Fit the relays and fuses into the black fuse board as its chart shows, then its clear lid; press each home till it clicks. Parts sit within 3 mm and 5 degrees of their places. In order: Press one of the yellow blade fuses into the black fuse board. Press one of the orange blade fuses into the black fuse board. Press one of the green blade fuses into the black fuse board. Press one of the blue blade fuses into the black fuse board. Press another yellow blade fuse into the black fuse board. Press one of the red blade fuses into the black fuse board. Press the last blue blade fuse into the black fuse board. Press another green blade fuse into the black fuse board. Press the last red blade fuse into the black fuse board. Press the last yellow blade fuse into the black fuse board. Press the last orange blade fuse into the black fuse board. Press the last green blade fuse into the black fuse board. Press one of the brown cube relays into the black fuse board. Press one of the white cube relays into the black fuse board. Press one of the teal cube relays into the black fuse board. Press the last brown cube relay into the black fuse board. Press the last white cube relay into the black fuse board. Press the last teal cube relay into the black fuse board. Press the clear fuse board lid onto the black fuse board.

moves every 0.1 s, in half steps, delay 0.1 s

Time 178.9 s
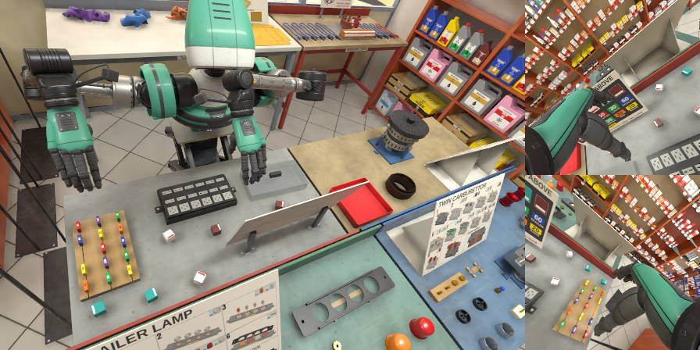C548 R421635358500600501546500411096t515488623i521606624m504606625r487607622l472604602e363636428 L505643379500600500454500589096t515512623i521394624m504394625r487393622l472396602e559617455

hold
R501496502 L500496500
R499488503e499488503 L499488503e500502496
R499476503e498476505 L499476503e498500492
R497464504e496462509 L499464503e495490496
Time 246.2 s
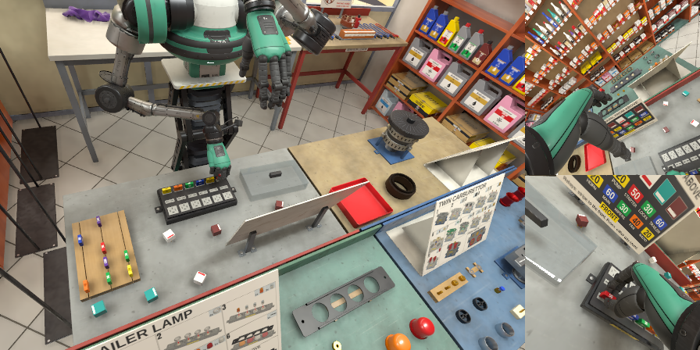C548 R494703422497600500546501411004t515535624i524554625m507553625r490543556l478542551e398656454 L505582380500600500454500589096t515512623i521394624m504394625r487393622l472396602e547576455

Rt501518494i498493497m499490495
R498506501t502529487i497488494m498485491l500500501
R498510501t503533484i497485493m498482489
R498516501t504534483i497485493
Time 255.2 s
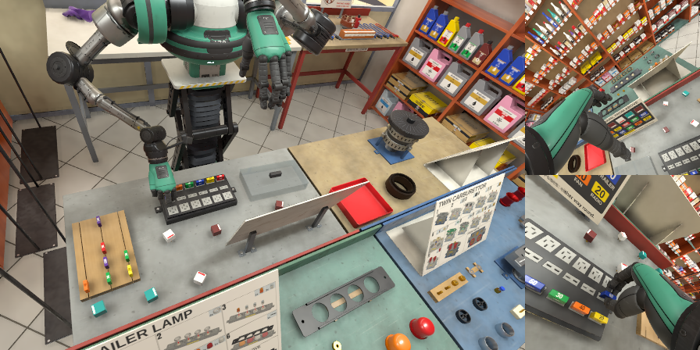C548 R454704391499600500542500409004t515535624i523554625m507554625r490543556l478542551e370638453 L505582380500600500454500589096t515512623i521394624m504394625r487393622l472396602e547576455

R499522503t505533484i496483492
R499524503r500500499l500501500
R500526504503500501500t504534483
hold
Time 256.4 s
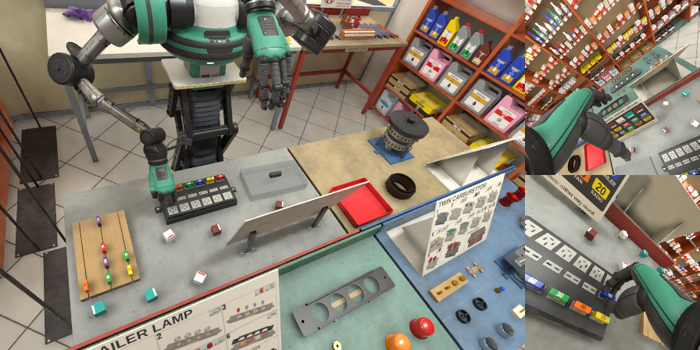C548 R453705391499600501542501409008t516533624i528556625m510556625r490543556l478542551e370638453 L506582379500600500454500589096t515512623i521394624m504394625r487393622l472396602e547576455

R488448473500516500500t499490500i498514499m499513499l500500503
R476460442500544500500t499493500i498513500r500498506l500499504e519516490
R465480414500574500500t499497501i497507501m498507501r500499504l501498506e553548492
R463496402500590500500i497501501m498501501l501498503e582566488
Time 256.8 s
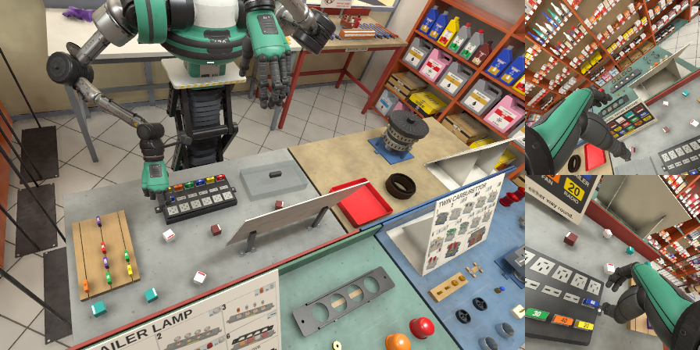C548 R450697383500600500521500402029t515524624i526569624m509569624r490541561l478541555e370638452 L505582380500600500454500589096t515512623i521394624m504394625r487393622l472396602e547576455

R462498400498596501500r500500502l501499503e599564477
R463500402499596503500r500500502e608552460
R463500404499596503500r500500502e612534447
R463500404499596503500r500500502l500500501e615516432
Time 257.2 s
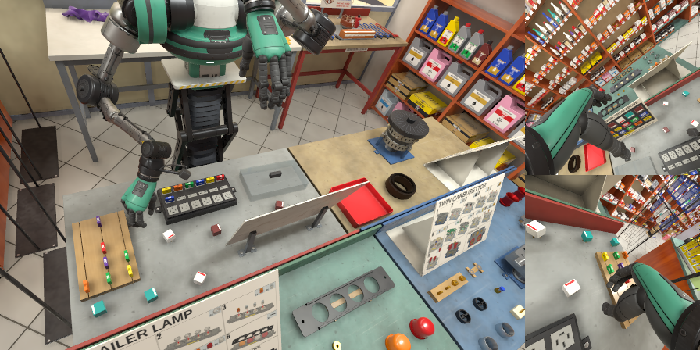C548 R441697362501600501456501410029t515525625i524569625m507569625r490541563l479539559e388650447 L505582379500600500454500589096t515512623i521394624m504394625r487393622l472396602e547576455

R463500406498592501500r500500502
R468508415499572503500
R474516430499548503500
R485524458499524503500
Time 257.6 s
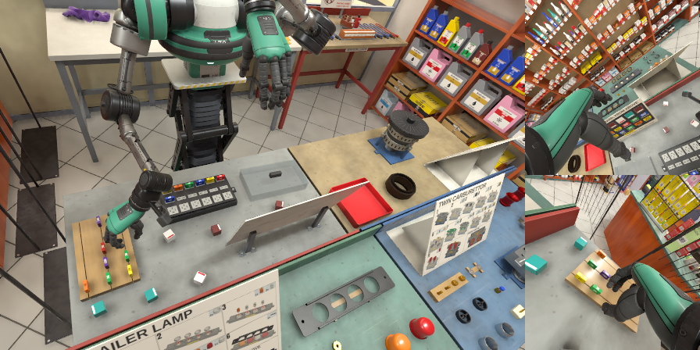C548 R434698344500600501414501449029t515525625i524569625m507569625r490541565l479539559e410650432 L506582379500600500454500589096t515512623i521394624m504394625r487393622l472396602e547576455

R492526481498508501500
R498518496
hold
hold
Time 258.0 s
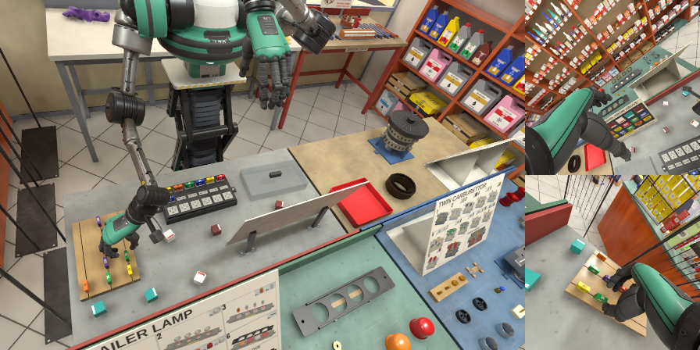C548 R433703340500600501411501455029t515525625i524569625m507569625r490541565l479539559e416647428 L505582379500600500454500589096t515512623i521394624m504394625r487393622l472396602e547576455

hold
R499514498t500505499i500497500m500497500
R498526496500502500500t500507499i500495500m500495500
R499532498i500495500
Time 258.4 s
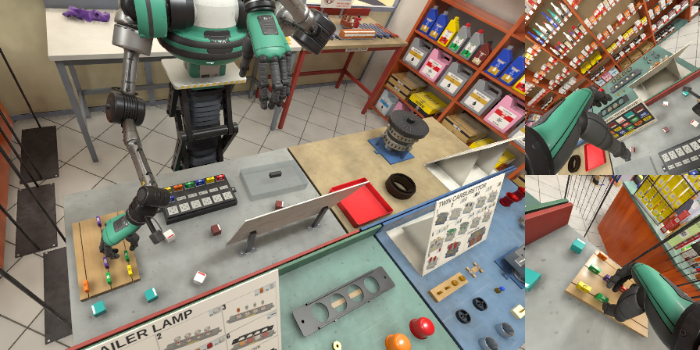C548 R433705340500600501411500455025t515527624i524567625m507567625r490541565l479539559e416648428 L505582379500600500454500589096t515512623i521394624m504394625r487393622l472396602e547576455

R502530499t500504500i500495500m500495500
R501524502t500503500i500495500m500495500
R500516500t500503500i500495500m500495500
R500508500t500503500i500494500m500495500
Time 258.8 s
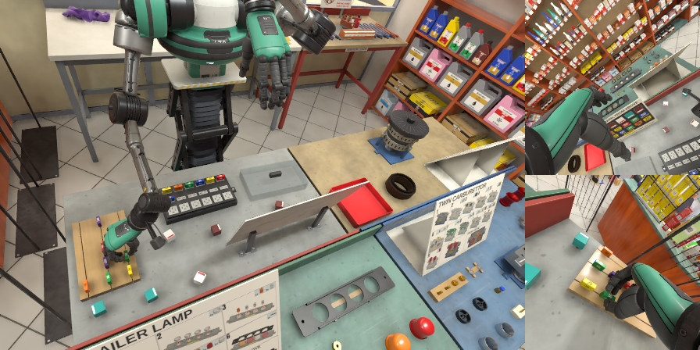C548 R433711340500600501410500455011t515533624i524560626m507560625r490541565l479539559e418647427 L505582379500600500454500589096t515512623i521394624m504394625r487393622l472396602e547576455

Rt500504500i500494500m500495500
Rt500504500i500494500m499495500
Rt500499500i500499500
Rt500506498i499497498m499498498
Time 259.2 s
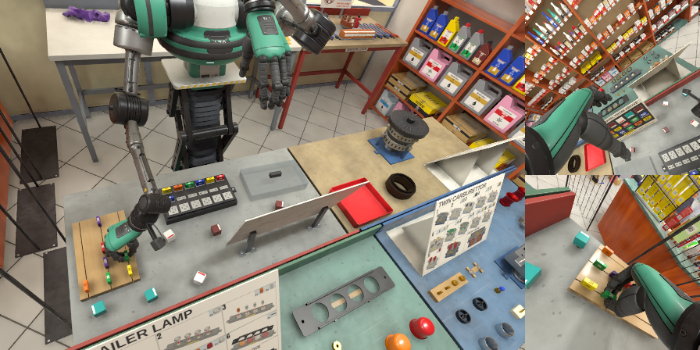C548 R433711339500600500411500455006t515534625i524555626m506556626r490541565l479539559e419647427 L505582379500600500454500589096t515512623i521394624m504394625r487393622l472396602e547576455

Rt501513495i498495497m500496497r500500497l500500498
R498496501t502518494i498493497m500494497l501500497
R498488501r500500497
R500464500t502515495i498492497m499493497r500500497l501501498
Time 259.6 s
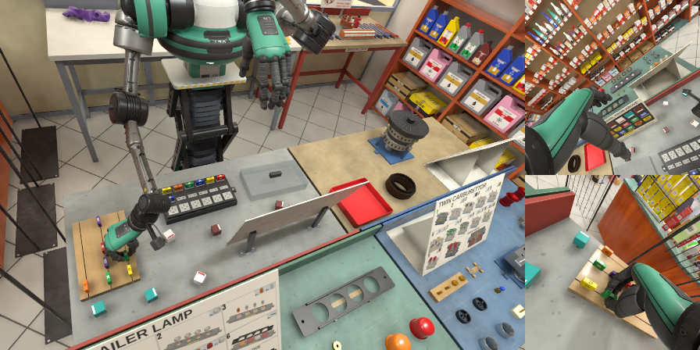C548 R433710340500600501411500455004t515536624i524555625m506555625r490541563l479539557e418647427 L505582379500600500454500589096t515512623i521394624m504394625r487393622l472396602e547576455

R504442503500498500500l500500498
R513422520500480500500r500500497l500500498
R525418546500458500500e434516538
R538444575500434500500r500501497l500501498
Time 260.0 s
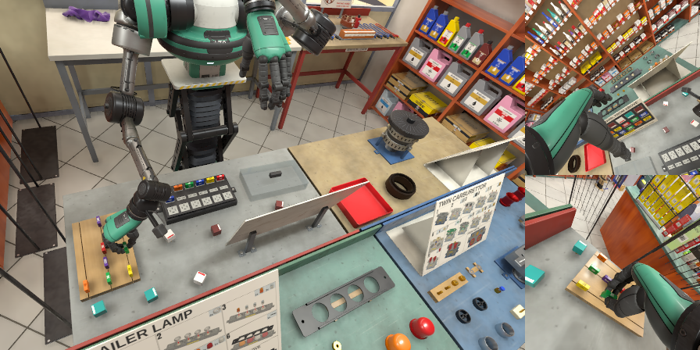C548 R434698342500600500415500447004t515536624i523555625m506555625r490541560l479540555e414648429 L506582379499600500454500589096t515512623i521394624m504394625r487393622l472396602e547576455

R550476598500418500500
R559496611502408499500
R562500612502406499500t501514495r499501498l500501498e403486561
R561502610502406499500e406472545
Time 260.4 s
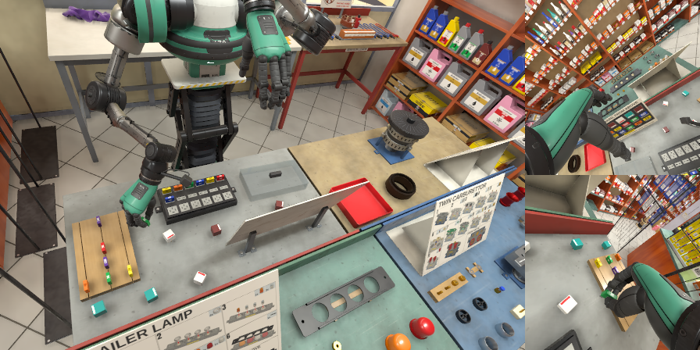C548 R445692362500600500458499409004t515536624i523555625m506555625r490542557l479541553e396651443 L505582380500600500454500589096t515512623i521394624m504394625r487393622l472396602e547576455

R561502610502408499500e413462533
R558504609502410499500
R556506604502416499500
R545520585504436498500
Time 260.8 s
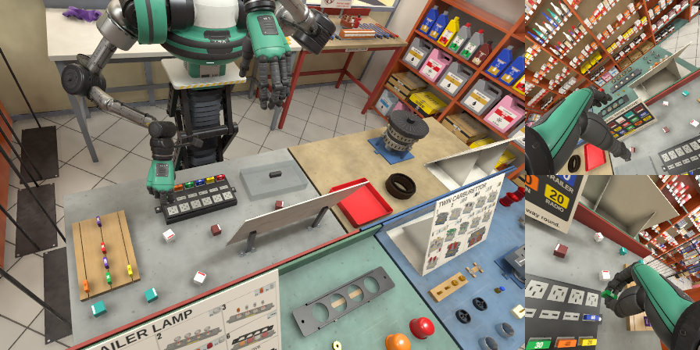C548 R457693384499600499521499402004t515536624i523555625m506555625r490542556l478542551e378645450 L505582379500600500454500589096t515512623i521394624m504394625r487393622l472396602e547576455

R533534562504462498500
R518540534502482499500
R507536512
R501522502
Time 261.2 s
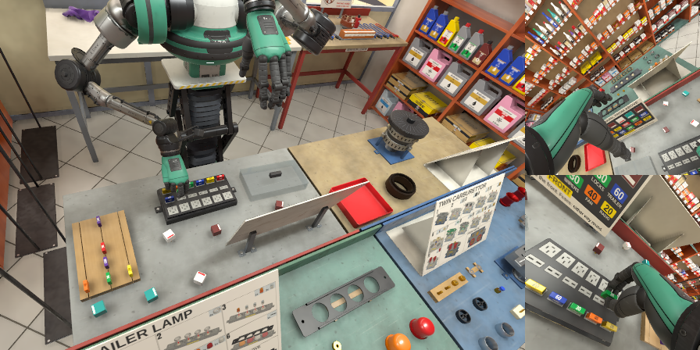C548 R463700395499600500545500410004t515536624i523555625m506555625r490542556l478542551e374642453 L505582380500600500454500589096t515512623i521394624m504394625r487393622l472396602e547576455

hold
hold
hold
R498502501494502497500
R497506504489504497500
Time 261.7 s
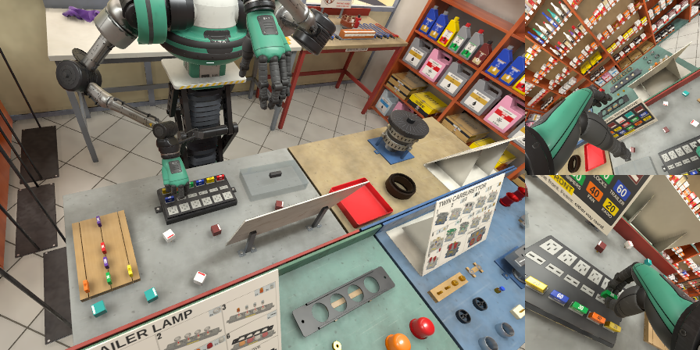C548 R463701395500600500544500410004t515536624i523555625m506555625r490542556l478542551e374642454 L505582380500600500454500589096t515512623i521394624m504394625r487393622l472396602e547576455

R497508504490502498500
R499510503
R500514500
R500516500
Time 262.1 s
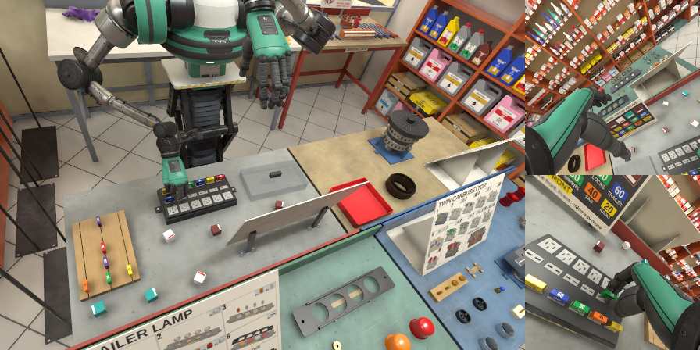C548 R462703396501600495543495410004t515536624i523555625m506555625r490542556l478542551e374643456 L505582380500600500454500589096t515512623i521394624m504394625r487393622l472396602e547576455

R500510500
hold
hold
R498506501t502522491i498488495m500489494
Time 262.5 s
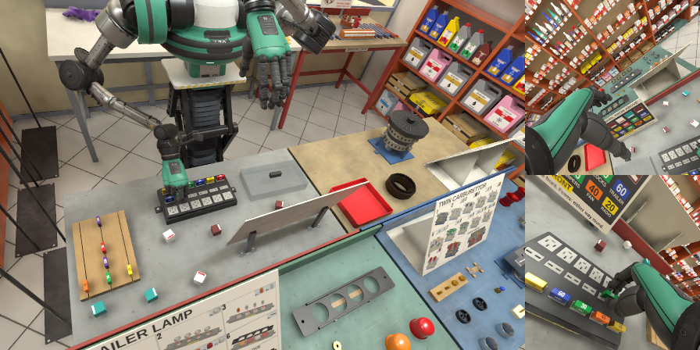C548 R463704395501600494543494410004t515536624i523555625m506555625r490542556l478542551e375643456 L505582380500600500454500589096t515512623i521394624m504394625r487393622l472396602e547576455

R498510501t504532484i497483492m499484490
R499518503i496482492r500501500
R499522503t503533483m497484491
R499524503m496485492
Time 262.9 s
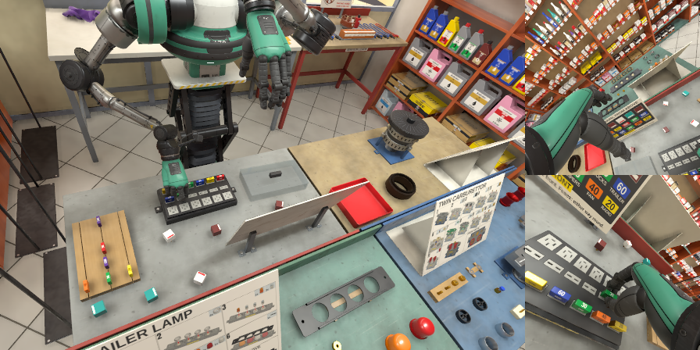C548 R462705395501600494543494410003t515537624i524554625m509554624r490542556l478542551e375644457 L505582380500600500454500589096t515512623i521394624m504394625r487393622l472396602e547576455

R498526501
hold
R496518500t508533484
hold
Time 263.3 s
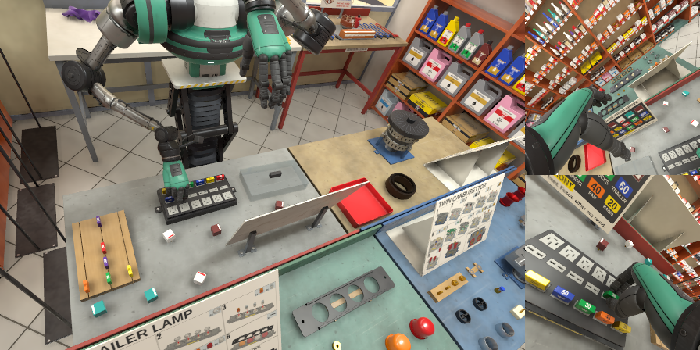C548 R463707396502600494543494410002t511537623i518555625m501555624r490543556l478542551e376644457 L506582380500600500454500589096t515512623i521394624m504394625r487393622l472396602e547576455

hold
R495510498t504518494i502490496m503491496
R495504498t499500500i500499500m500499500
R496500500t500499500i499501500m499501500
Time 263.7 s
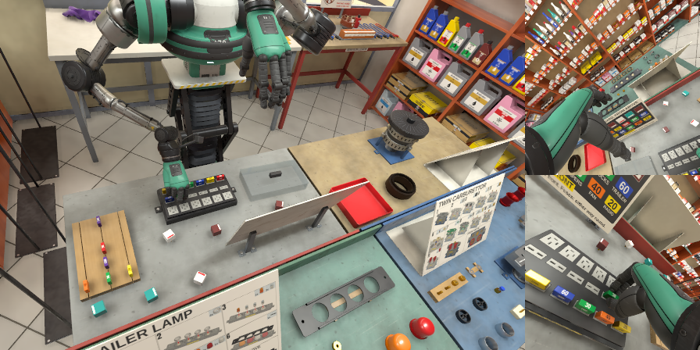C548 R463707396502600494544494410003t512537623i518555625m501555624r490543556l478542551e376644457 L505582380500600500454500589096t515512623i521394624m504394625r487393622l472396602e547576455

R496498500t499499500i499502500m499501500
R494490501507502501500t500499499i499502499m499502499
R493478499513502502500t500498500i499503500m500502500
R488458490510506502500t502492501i501510500m501509500r500498504l500500503e489480474
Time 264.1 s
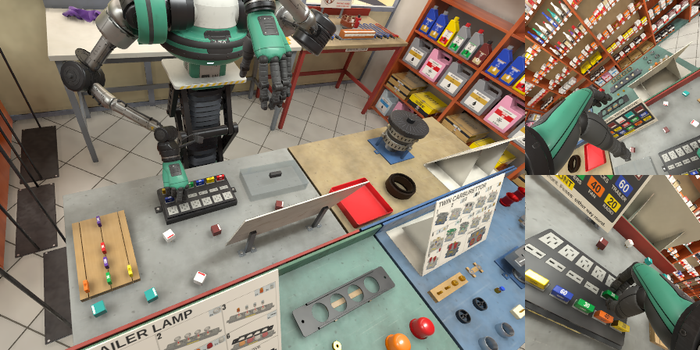C548 R462706396501600498543498410009t511535623i517558625m500558625r490543556l478542551e375643455 L505582379500600500454500589096t515512623i521394624m504394625r487393622l472396602e547576455

R475446475503514501500t503491501i504512500m503513500r500499504l500499504e484478479
R449456443500544500500i505508500m504509500r500498507l501498506
R423480416500572500500m503503500
R411496402500590500500i503500500m503499500r500499505l500500502
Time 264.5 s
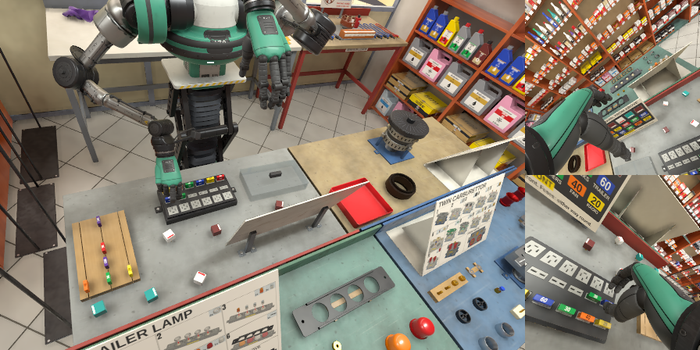C548 R457697390500600500530500405028t514526624i520569625m503569625r490541561l478540555e373641453 L505582380500600500454500589096t515512623i521394624m504394625r487393622l472396602e547576455

R408500400499598503500t501499500i502499500r500500502l500500502
R408500400499600503500r500500502e570540474
R409500401499600503500e576530455
R411500400499598503500m501500500e582520441
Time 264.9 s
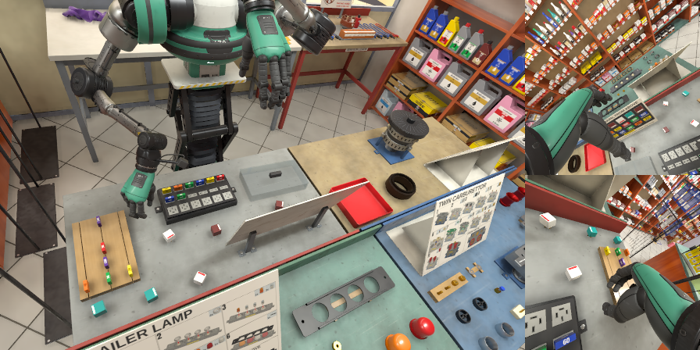C548 R438697370501600501464501407029t515525624i524569625m506569625r490540565l478540559e384649452 L505582380500600500454500589096t515512623i521394624m504394625r487393622l472396602e547576455

R412500404499592503500e582508429
R423506416499572503500e563494432
R439514433498548501500
R462524459498524501500
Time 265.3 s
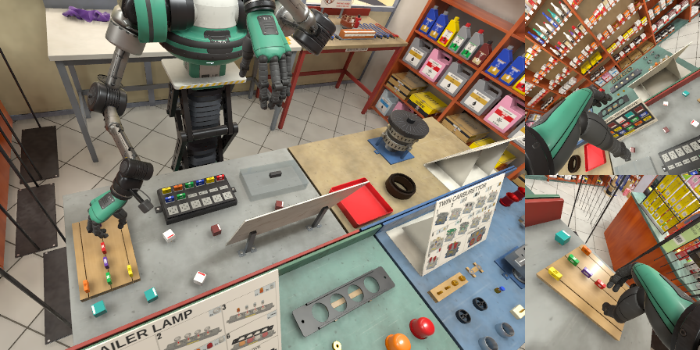C548 R420698351501600501416501445029t515525624i524568625m507569625r490540566l478540559e399651439 L505582379500600500454500589096t515512623i521394624m504394625r487393622l472396602e547576455

R483530482
R495522496
R499508498
R500500500
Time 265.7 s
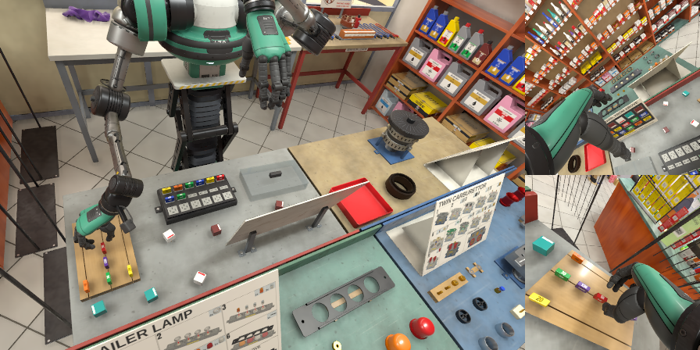C548 R415703345500600501411501455029t515525624i524568625m507569625r490540566l478540559e403650435 L505582379500600500454500589096t515512623i521394624m504394625r487393622l472396602e547576455

hold
R500502500t500502500i500498500m500498500
R499512498500502500500t500504500i500495500m500496500
R501524497m500496500
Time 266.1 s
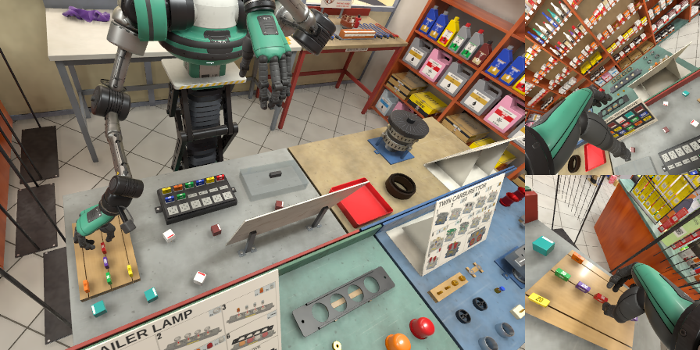C548 R415703345500600500411500455027t515526624i524567625m507567625r490540566l478540559e402650435 L505582379500600500454500589096t515512623i521394624m504394625r487393622l472396602e547576455

R502530499500502500500t500504500i500495500m500496500
R500530500t500503500i500495500m500496500
R500524500t500503500i500495500m500496500
R500516500t500503500i500495500m500496500
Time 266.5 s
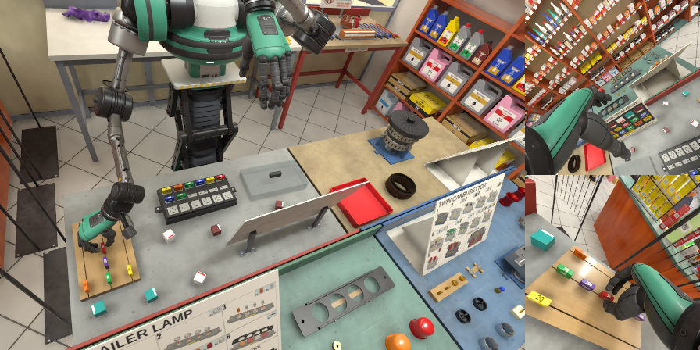C548 R415709344500600500410500456016t515530624i524561625m507562625r490540566l478540559e405650434 L505582379500600500454500589096t515512623i521394624m504394625r487393622l472396602e547576455

R500506500t500504500i500495500m500496500
Rt500504500i500495500m500496500
Rt500504500i500495500m500496500
Rt500499500i500499500m500495500
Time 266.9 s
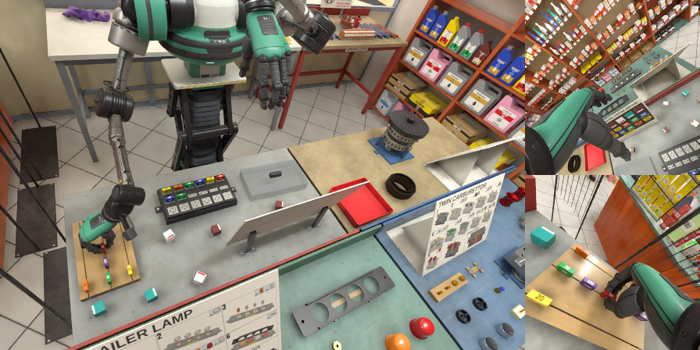C548 R415711344500600500410500456007t515534624i524555626m507557625r490540566l478540559e405650434 L505582379500600500454500589096t515512623i521394624m504394625r487393622l472396602e547576455

Rm500495500
Rt500507498i499496498m499499499r500500499
R500496500t501515496i498493498m499498498r500500497l501500498
R500488500t501519494i498491497m499496497
